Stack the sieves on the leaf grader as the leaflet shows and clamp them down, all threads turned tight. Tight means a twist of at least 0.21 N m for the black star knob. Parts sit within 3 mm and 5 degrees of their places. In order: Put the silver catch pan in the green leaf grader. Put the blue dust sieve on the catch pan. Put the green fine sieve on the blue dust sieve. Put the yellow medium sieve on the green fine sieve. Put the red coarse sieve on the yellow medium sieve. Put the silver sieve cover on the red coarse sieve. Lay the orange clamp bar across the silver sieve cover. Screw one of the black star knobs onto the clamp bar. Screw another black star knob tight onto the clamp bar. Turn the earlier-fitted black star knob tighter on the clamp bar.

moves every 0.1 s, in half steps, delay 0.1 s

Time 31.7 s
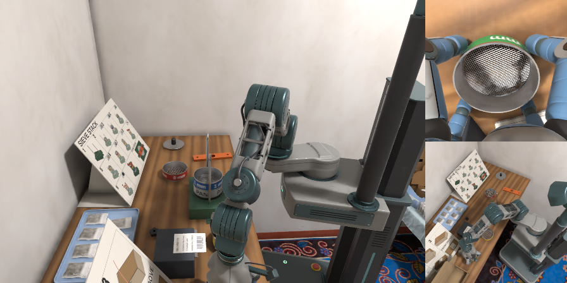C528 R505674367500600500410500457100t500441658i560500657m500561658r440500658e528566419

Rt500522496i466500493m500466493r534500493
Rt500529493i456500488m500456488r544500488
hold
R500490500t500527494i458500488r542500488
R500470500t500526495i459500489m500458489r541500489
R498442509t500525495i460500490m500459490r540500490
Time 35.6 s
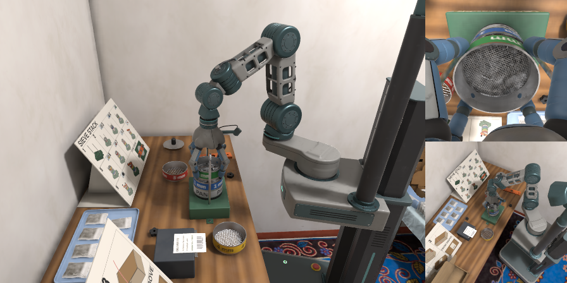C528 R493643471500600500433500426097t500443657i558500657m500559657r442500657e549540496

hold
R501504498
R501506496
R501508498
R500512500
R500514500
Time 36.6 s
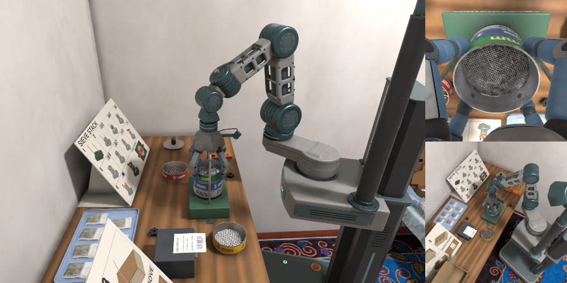C528 R493646470500600500433500426097t500443657i558500657m500559657r442500657e547541495

R500502500
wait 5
R500500500t500519497i469500494m500468494r531500494
Rt500507500i488500499m500488499r512500499
Rt500499500i501500500m500501500r499500500
Rt500497500i503500500m500503500r497500500
Rt500496500i505500500m500504500r496500500
Rt500490500i510500500m500510500r490500500
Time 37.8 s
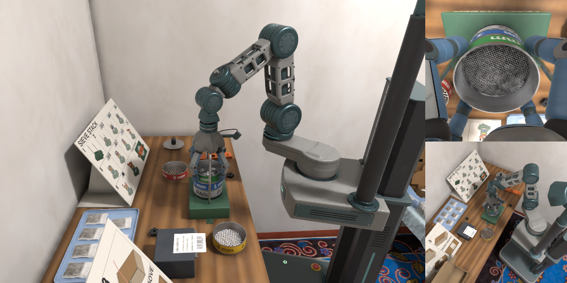C528 R493646470500600500433500426101t500441657i560500657m500561657r440500657e547541495

Ri508500500m500508500r492500500
Rt500495500i505500500m500505500r495500500
R500498500m500501500
R500480500
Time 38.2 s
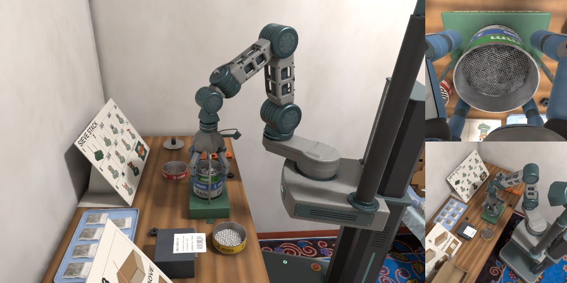C528 R493646470500600500433500426118t500431657i568500657m500569658r432500658e547541495

R500456500
R500422500
R500394500
R502378499
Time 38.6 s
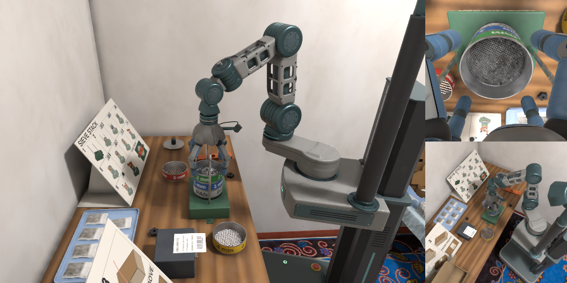C528 R493636470500600500433500426118t500432657i568500658m500569658r432500658e552540497

R503374495
R508382477500498500500
R515394454
R523416424501496498500
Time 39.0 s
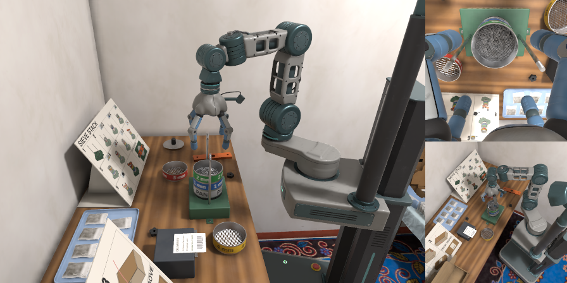C528 R494610469499600499433499426118t500432657i568500658m500569658r432500658e560540499

R531444403501496498500
R535484389501494498500
R537518387500494500500
R535554395500494500500
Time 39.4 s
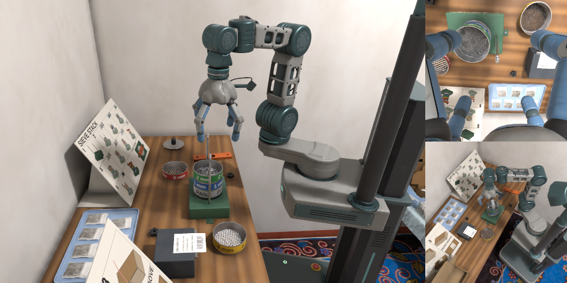C528 R500598450500600500435500424118t500432657i568500658m500569658r432500658e557540494

R531582407500494500500
R525604424499492498500
R521618437498492499500
R517626453498494499500
